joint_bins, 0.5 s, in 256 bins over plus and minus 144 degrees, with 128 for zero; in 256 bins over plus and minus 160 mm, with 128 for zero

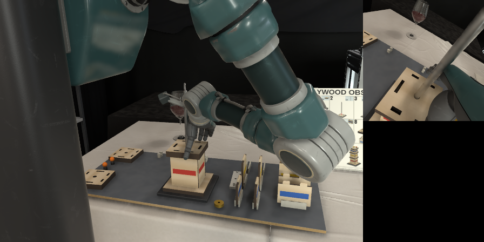R joints 18 32 -49 111 9 -62 58, 478 -20 154, 5 23 -97, 100 6 7, 96, tips 16 -23 117, 21 117 118, 4 117 119, -13 117 115, -28 114 95. Torso joints 810. Base. Camera -337 -289 498, 90 33 -29, 33 -94 -5

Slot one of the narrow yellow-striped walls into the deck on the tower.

129 130 130 132 132 124 127 255 128 128 128 128 127 128 128 128 128 128 128 128 128 127 129 128 128 128 128
